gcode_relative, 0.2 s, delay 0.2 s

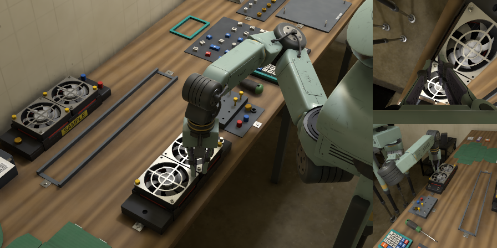R 498 108 81, 0 0 -100, 84 54 0, 13. Base. Camera 20 813 1025, 43 -59 -68, -80 -60 1

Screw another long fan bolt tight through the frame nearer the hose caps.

G91 G1 X-0.7 Y-3.0 Z0.1 A-0.3 B-0.2 C25.7 S13.5
